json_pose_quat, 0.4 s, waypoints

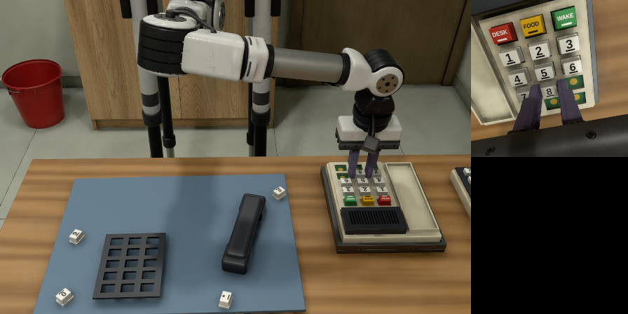R 581 322 51, 0 0 -100, -1 -100 0, 22. Base. Camera 1336 57 725, -77 2 -64, 2 100 0
{"arm": {"position": [0.581, 0.322, 0.051], "rotation": [0.000, -1.000, 0.004, 0.001], "gripper": 0.022}, "base": [0.000, 0.000, 0.000]}

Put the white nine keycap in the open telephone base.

{"arm": {"position": [0.584, 0.306, 0.083], "rotation": [0.000, -1.000, -0.009, 0.001]}}
